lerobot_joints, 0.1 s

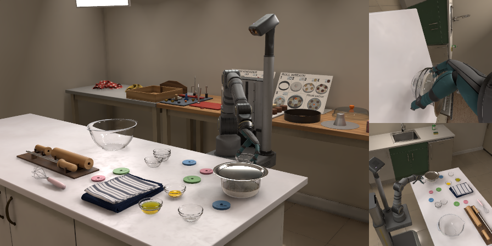R joints -41 11 3 104 0 16 -50, 451 348 81, 57 -9 -81, 16 99 0, 77, tips 16 -10 103, 20 83 106, 3 77 106. Torso joints 467. Base. Camera 1813 1171 614, -74 -62 -24, -64 77 -2
{"j1.pos": -40.5, "j2.pos": 10.7, "j3.pos": 2.7, "j4.pos": 103.5, "j5.pos": -0.3, "j6.pos": 16.4, "j7.pos": -50.1, "grip.pos": 96, "thumb_x.pos": 15.6, "thumb_y.pos": -9.8, "thumb_z.pos": 103.4, "index_x.pos": 19.7, "index_y.pos": 83.1, "index_z.pos": 106.2, "middle_x.pos": 2.7, "middle_y.pos": 77.1, "middle_z.pos": 105.6, "t1.pos": 466.8, "forward.pos": 0.0, "left.pos": 0.0, "turn_left.pos": 0.0}

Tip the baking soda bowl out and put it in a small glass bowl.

{"j1.pos": -40.5, "j2.pos": 10.6, "j3.pos": 2.6, "j4.pos": 103.3, "j5.pos": -0.4, "j6.pos": 16.7, "j7.pos": -50.0, "grip.pos": 78, "thumb_x.pos": 15.2, "thumb_y.pos": 6.4, "thumb_z.pos": 106.4, "index_x.pos": 19.7, "index_y.pos": 76.8, "index_z.pos": 107.3, "middle_x.pos": 2.5, "middle_y.pos": 72.0, "middle_z.pos": 105.5, "t1.pos": 466.8, "forward.pos": 0.0, "left.pos": 0.0, "turn_left.pos": 0.0}
